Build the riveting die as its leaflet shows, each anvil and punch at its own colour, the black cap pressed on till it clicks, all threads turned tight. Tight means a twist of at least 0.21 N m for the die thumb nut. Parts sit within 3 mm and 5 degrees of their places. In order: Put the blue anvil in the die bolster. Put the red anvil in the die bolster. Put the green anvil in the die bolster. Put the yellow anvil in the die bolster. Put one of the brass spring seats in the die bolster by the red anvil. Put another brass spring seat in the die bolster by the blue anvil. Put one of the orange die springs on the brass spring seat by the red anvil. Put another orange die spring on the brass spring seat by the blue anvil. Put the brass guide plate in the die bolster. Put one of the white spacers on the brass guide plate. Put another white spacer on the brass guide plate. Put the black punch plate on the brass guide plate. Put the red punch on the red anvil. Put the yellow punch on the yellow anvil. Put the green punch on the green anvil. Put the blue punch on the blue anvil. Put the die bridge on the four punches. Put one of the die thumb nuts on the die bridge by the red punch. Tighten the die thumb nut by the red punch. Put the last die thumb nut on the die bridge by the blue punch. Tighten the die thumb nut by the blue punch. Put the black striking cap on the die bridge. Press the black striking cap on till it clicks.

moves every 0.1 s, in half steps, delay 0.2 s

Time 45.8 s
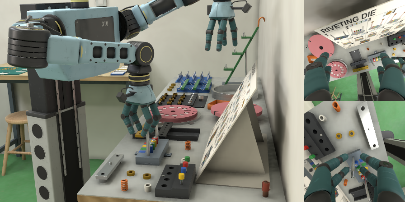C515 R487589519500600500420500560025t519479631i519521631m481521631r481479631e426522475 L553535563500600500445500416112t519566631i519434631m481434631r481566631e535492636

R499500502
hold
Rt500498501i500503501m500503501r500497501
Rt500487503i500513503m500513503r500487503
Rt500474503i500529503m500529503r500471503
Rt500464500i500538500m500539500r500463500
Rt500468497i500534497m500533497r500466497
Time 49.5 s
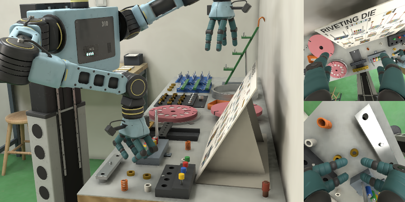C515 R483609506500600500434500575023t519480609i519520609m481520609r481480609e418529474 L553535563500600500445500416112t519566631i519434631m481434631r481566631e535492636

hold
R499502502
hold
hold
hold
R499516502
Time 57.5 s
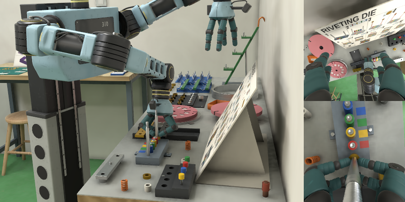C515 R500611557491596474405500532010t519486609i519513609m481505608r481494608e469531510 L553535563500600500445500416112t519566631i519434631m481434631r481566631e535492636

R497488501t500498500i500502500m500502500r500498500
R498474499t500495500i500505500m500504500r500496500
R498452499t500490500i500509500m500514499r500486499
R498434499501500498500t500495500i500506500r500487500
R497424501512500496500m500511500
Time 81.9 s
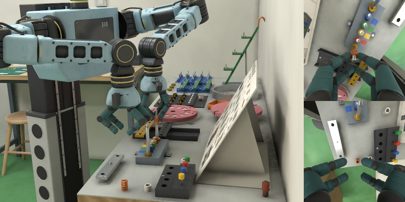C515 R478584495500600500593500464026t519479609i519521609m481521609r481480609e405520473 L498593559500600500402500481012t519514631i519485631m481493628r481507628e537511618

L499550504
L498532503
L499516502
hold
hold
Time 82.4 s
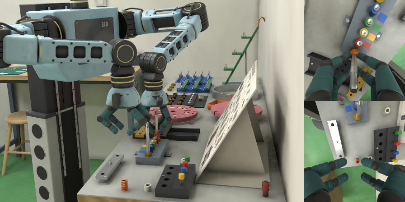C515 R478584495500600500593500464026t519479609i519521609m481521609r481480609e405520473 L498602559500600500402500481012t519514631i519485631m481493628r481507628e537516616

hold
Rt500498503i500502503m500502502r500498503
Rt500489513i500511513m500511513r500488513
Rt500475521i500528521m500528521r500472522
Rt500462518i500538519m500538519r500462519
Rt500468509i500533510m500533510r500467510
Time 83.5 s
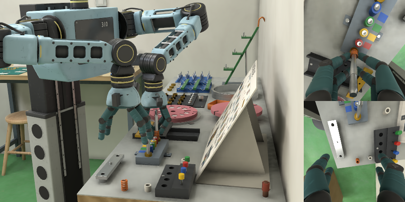C515 R478584495500600500593500464111t519434631i519565631m481564632r481436631e405520473 L498603559500600500402500481012t519514631i519485631m481493628r481507628e537516616

R498496496500502500500 L501498503t500499500i500499500m500501500r500501500
R495498489500506500500t500510499i500490499m500490499r500511499 L501490503t500502500i500498500m500498500r500502500
R492504483500508500500t500510499i500491499m500491499r500510499 L501474503t500504500i500496500m500495500r500504500
R492512476500512500500t500511499i500490499m500490499r500511499 L499448512t500509500i500492500m500489501r500510501
R491522470500514500500t500512500i500489500m500489500r500512500 L500420529t500508500i500493500m500488502r500512502e506452538
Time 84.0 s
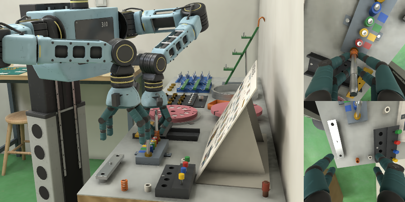C515 R477584494500600500593500462091t519447631i519554631m481554631r481446631e404520473 L498602559500600500402500481016t519515631i519483631m481492628r481509628e537516617

R490530464500516500500t500513500i500488500m500488500r500512500 L512402551m500490502r500511502
R488538461498518499500t500512500i500488500m500488500r500513500 L533400573m500493502r500507502
R487540458498520499500t500505500i500488500m500488500r500511500 L559414580r500504501
R489542459498520499500t500504500i500495500m500495500r500505500 L583438574m500497501
R490540462500518500500i500495500m500495500r500503500 L591468558
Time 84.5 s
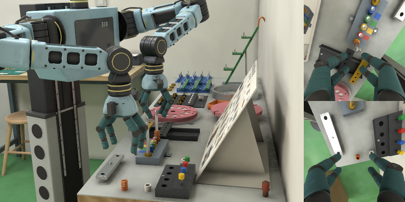C515 R475590487500600500588500453056t519466631i519538631m481538631r481463631e401522473 L501586566500600499402500481031t519524631i519476631m481479631r481521630e539506632

R490538464500516500500t500504500i500496500m500496500r500504500 L584496539r500501500
R491536470500512500500t500501500i500497500m500497500r500502500e503502499 L565516524
R492532476498510499500t500504499i500495499m500495499r500506499 L542526513
R493528481498508499500t500499500i500499500m500499500r500499500 L522524507
R495524489t500499500i500501500r500499500
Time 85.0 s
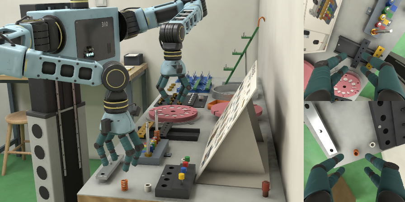C515 R474598479500600501582500443046t519469631i519532631m481532631r481469631e400524473 L516582576500600499402499481032t519524631i519476631m481477631r481523631e540507647

R496520495m500502500
R498516499500502500500i500501500m500501500
L499500502
R499504502
hold
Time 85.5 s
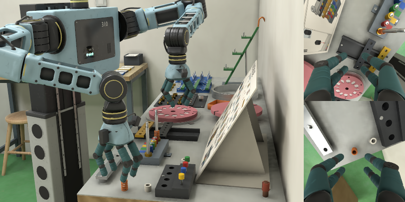C515 R473603477500600500580500440046t519469631i519531631m481531631r481469631e400524473 L518584576500600500402500481032t519524631i519476631m481477631r481523631e540508647

R499500502
hold
hold
R499516502t500511500i500488500m500488500r500512500
R499532502
R499540502t500512500i500488500m500488500r500512500
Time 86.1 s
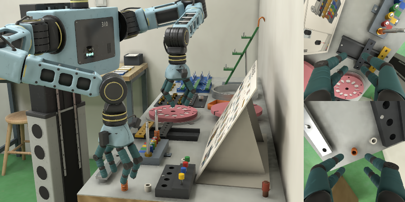C515 R473604477500600500580500440042t519471631i519529631m481529631r481471631e400525473 L518584576500600500402500481032t519524631i519476631m481477631r481523631e540508647

R499534502t500509500i500492500m500492500r500508500
R499524502t500503499i500494498m500494498r500505498
R498516503t500503500i500496500m500496500r500504500
R498508503498500499500i500497499m500497499r500503499
Rt500505499i500493498m500493498r500507498
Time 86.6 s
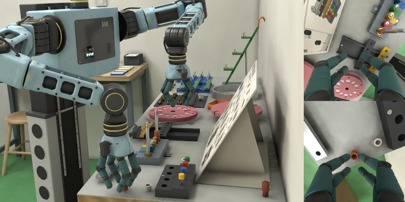C515 R473610477500600500580500440016t519483630i519516630m481516630r481484630e402527473 L518584576500600500402500481032t519524631i519476631m481477631r481523631e540508647

Rt500506498i500491497m500492497r500508497
R499498502t500506498i500491497m500492498r500508498
R501486503
R501470506t500506498
R508446520500494500500
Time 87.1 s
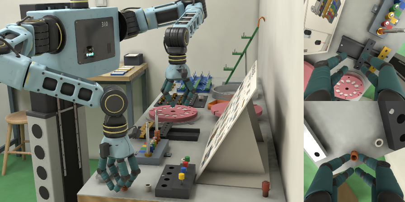C515 R473610477500600500580500440012t519485630i519514630m481507628r481493628e402527473 L518584576500600500402500481032t519524631i519476631m481477631r481523631e540508647

R515428539500486500500
R528412567499476502500
R537404589499468502500
R546402608499460502500e560468497 Le500498500
R551404618502456501500
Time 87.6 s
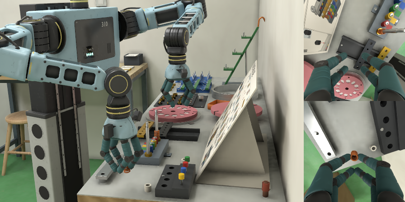C515 R477597485500600499586499449012t519486630i519514630m481507628r481493628e404523473 L518584576500600500402500481032t519524631i519476631m481477631r481523631e540508647

R553408622502456501500
R550416623502456501500
R545430609500460500500
R536448594500466500500
R525472567502476501500
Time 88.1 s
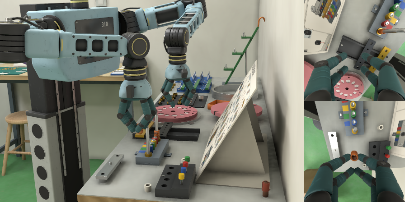C515 R487579508500600499597500476012t519486630i519514630m481507628r481493628e420517474 L519584576500600500402500481032t519524631i519476631m481477631r481523631e540508647

R516492544502484501500
R509502523
hold
R499502504501498498500
hold
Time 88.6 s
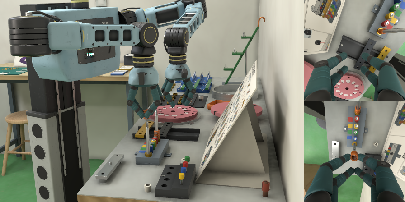C515 R491576518499600499599500488012t519486630i519514630m481507628r481493628e428516476 L519584576500600500402500481032t519524631i519476631m481477631r481523631e540508647

hold
hold
R499504502
R500508500
R498514499
R498516499
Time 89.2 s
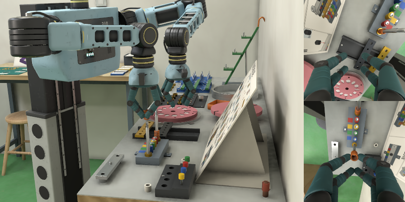C515 R491577518500600500599500488012t519486630i519514630m481507628r481493628e427516476 L519584576500600500402500481032t519524631i519476631m481477631r481523631e540508647

R497522501
R499526502
R499532502e506506502
R499536502
R499546502
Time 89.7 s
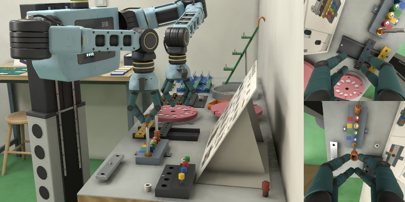C515 R491581518500600500599500488012t519486630i519514630m481507628r481493628e428518476 L518584576500600500402500481032t519524631i519476631m481477631r481523631e540508647

R497556501
R497564501
R497568501
R499568502
R497566501
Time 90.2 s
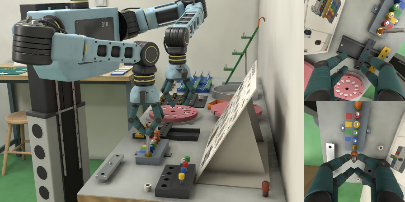C515 R491592517500600500599500488012t519486630i519514630m481507628r481493628e429522476 L519584576500600500402500481032t519524631i519476631m481477631r481523631e540508647

R499550502
R497532501
hold
hold
R499500502
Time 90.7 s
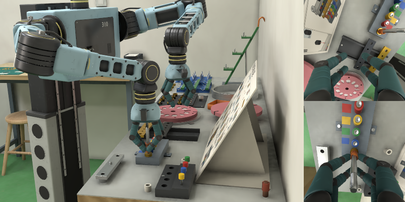C515 R491602517500600500599500488012t519486630i519514630m481507628r481493628e430526476 L519584576500600500402500481032t519524631i519476631m481477631r481523631e540508647

R499500502
hold
hold
Rt500503500i500496499m500499500r500501500 L510490507
R499496502t500501500i500501500m500499500r500499500 L523484513
R499482502t500498500i500502500m500502500r500498500 L548482522
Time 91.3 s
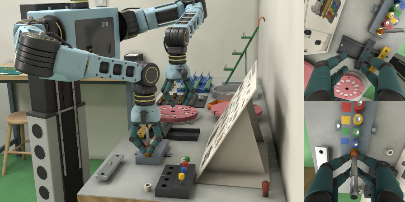C515 R491603517500600500599500488012t519485631i519514630m481507629r481493628e430526476 L519584576500600500402500481032t519524631i519476631m481477631r481523631e540508647

R499462504t500496500i500504500m500505500r500496500 L567486530
R499430516t500489500i500510500m500514501r500487501 L574496533
R497404534500502500500t500477500i500522500m500527502r500474502 L568504531
R496392567500504500500t500481500m500525502r500475502e530452513 L551512524
R495394598500506500500i500513500m500518501r500481501 L532516517e498504511
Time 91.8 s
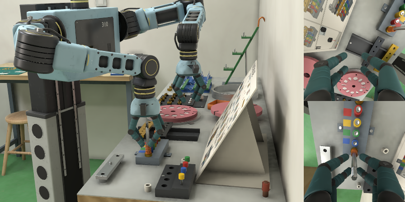C515 R491594519501600500599499488035t519473631i519525631m481520630r481481630e430523476 L531582581500600499402499481032t519524631i519476631m481477631r481523631e539509656

R494410624499506502500i500506500m500509500 L518512509
R492430641501506503500
R492454653501508503500m500502500
R491474660502508501500
R490496662502508501500m500501500
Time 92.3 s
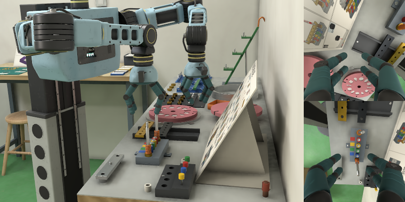C515 R490577543500600499599500484060t519462631i519538631m481537631r481462631e444513483 L535584584500600500402500481032t519524631i519476631m481477631r481523631e538510658

R490516662503508499500
R490544655503508499500
R491568643503508499500
R492588617
R492600588
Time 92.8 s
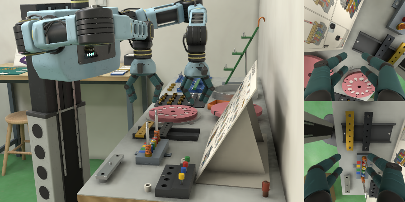C515 R489581574499600499598500478060t519462631i519538631m481538631r481462631e465515503 L535584584500600500402500481032t519524631i519476631m481477631r481523631e538510658

R494598556
R495588533502502497500
R496568517
R496550507
R496530502
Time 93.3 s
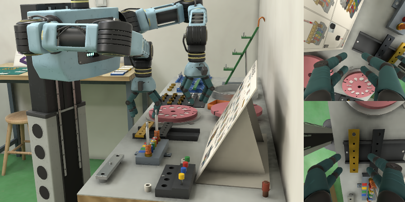C515 R489599586500600499597500476060t519462631i519538631m481538631r481462631e472524515 L535584584500600500402500481032t519524631i519476631m481477631r481523631e538510658

hold
hold
hold
hold
hold
hold
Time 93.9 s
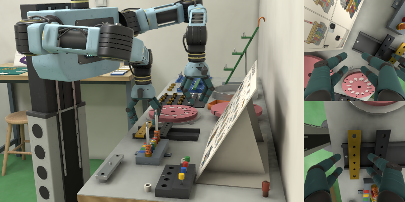C515 R489603586500600500597500476060t519462631i519538631m481538631r481462631e472526515 L535584584500600500402500481032t519524631i519476631m481477631r481523631e538510658

L497500498
R497500498 L495498497
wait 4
R498516499t500512500i500488500m500488500r500512500
R497532498502502501500
R497540498t500512500i500488500m500488500r500512500
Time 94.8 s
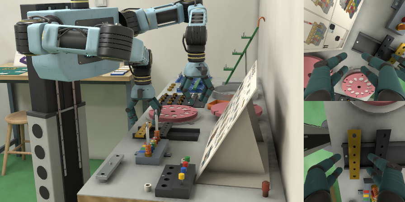C515 R488603586500600500597500476060t519462631i519538631m481538631r481462631e472526515 L535584583500600500402500481032t519524631i519476631m481477631r481523631e539510657

R497536498t500510500i500488500m500489500r500511500
R498526499t500506498i500492498m500492498r500508498
R497518498t500504500i500496500m500496500r500504500
Rt500505499i500492498m500492498r500507498
Rt500513496i500480493m500480493r500519493
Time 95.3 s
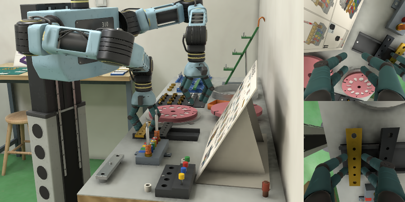C515 R489610586500600500597500475029t519478630i519523631m481523631r481478630e472529516 L535584583500600500402500481032t519524631i519476631m481477631r481523631e539510657

Rt500520492i500469486m500469486r500530487
R498500499t500521492i500469486m500469486r500530487
R498488499t500520492
R497472498
R494446491
R491424477r500529486
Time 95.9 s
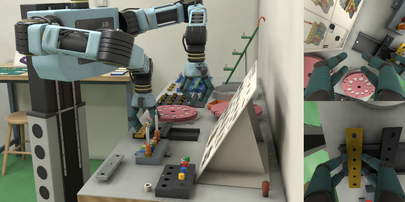C515 R489610586500600500597500475025t519479630i519521630m481521630r481479630e472529515 L535584583500600500402500481032t519524631i519476631m481477631r481523631e539510657

R488404453
R483392428
R485390403
R488396384497498501500
R496408372
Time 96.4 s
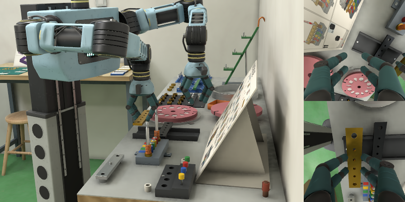C515 R487593578500600501597500475025t519479630i519521630m481521630r481479630e466519504 L535584583500600500402500481032t519524631i519476631m481477631r481523631e539510657

R508418366
R521434365499498502500
R532452370
R538480389499498502500
R537506412497498501500
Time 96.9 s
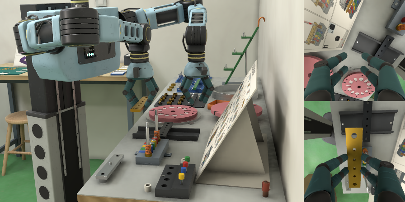C515 R489577552500600501597500476025t519479630i519521630m481521630r481479630e448512486 L535584583500600500402500481032t519524631i519476631m481477631r481523631e539510657

R529522442
R517528471
R506522487
R502512497
R498504499
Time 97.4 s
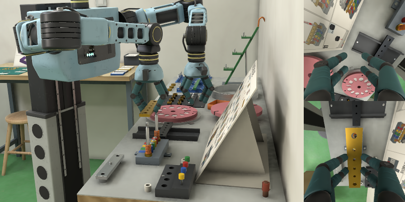C515 R495579538499600500597501477025t519479630i519521630m481521630r481479630e443514483 L535584583500600500402500481032t519524631i519476631m481477631r481523631e539510657

hold
hold
hold
R497504501 L497500501
R497508501
R496514499
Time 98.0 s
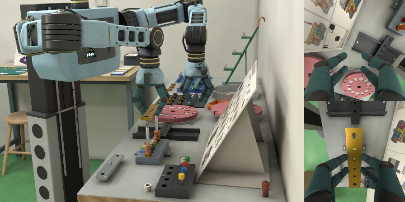C515 R495580538500600500597500477025t519479630i519521630m481521630r481479630e444515483 L535584583500600500402500481032t519524631i519476631m481477631r481523631e539510657

R498516499
R497520501
R497524501
R497530501
R497536501
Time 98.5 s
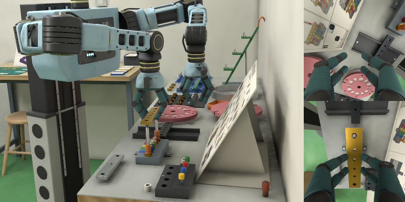C515 R495584538500600500597500477025t519479630i519521630m481521630r481479630e444517483 L535584583500600500402500481032t519524631i519476631m481477631r481523631e539510657

R497544501
R498550499501500498500
R497554501
R497554501e507522504
R497542501e507514504
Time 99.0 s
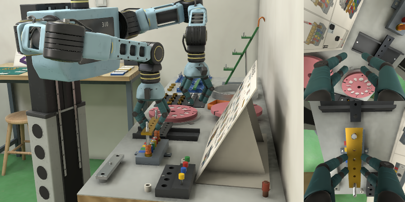C515 R495594538500600500597500477025t519479630i519521630m481521630r481479630e445521483 L535584583500600500402500481032t519524631i519476631m481477631r481523631e539510657

R497526501
R497512501
hold
hold
hold
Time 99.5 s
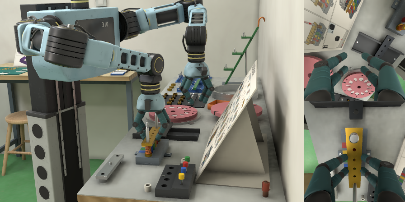C515 R495600538500600500597500477025t519479630i519521630m481521630r481479630e445523484 L535584583500600500402500481032t519524631i519476631m481477631r481523631e539510657

hold
Rt500515495i500477491m500477491r500523491
R498496499t500505499i500492498m500492498r500508498
R498484499500502500500t500499500i500501500m500501500r500499500
R501470496500510500500t500497500i500503500m500503500r500497500
R514462483500534500500t500495500i500504500m500504500r500495500
R528464466500564500500t500491500i500508500m500508500r500491500
R541474453500592500500t500493500
R551484442500610500500
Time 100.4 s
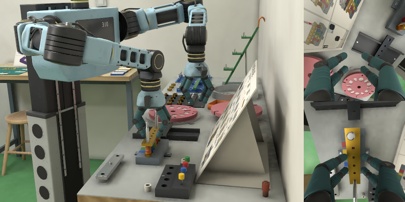C515 R496596536500600500595500468034t519475631i519525631m481525631r481475631e445521483 L535584583500600500402500481032t519524631i519476631m481477631r481523631e539510657

R554494440500620500500
R556504438500622500500
R551520442498614499500
R544534448498602499500e513516509
R535548458498580499500e518518512
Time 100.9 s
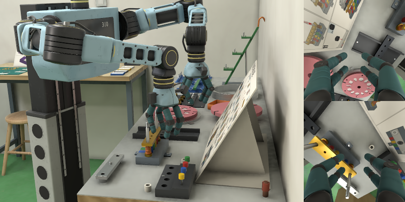C515 R507594525499600501545501411045t519469630i519531631m481531631r481469631e445523483 L535584583500600500402500481032t519524631i519476631m481477631r481523631e539510657

R524558471498558499500
R514554483499534497500
R504544493
R499526497
R498512499
